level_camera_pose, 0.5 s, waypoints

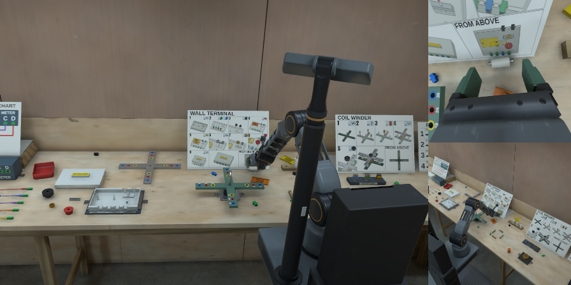R 243 909 1589, -12 67 74, 99 0 16, 80. Base. Camera 978, 2 45 89, 100 -4 0
R561727647488567574599500516080 B500500500

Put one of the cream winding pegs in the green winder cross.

R560731656
